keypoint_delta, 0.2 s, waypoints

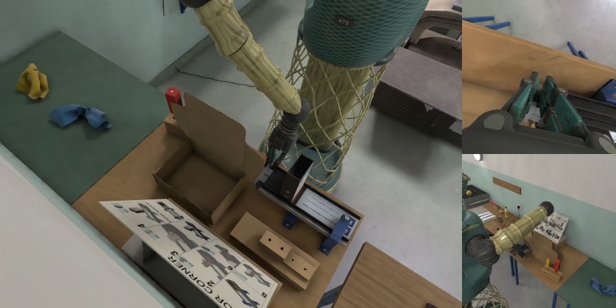R 156 930 551, -23 93 -30, 79 1 -61, 14. Base. Camera 988, 0 84 54, 100 0 0

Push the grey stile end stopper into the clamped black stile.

R500490500496500502504500498 B500500500
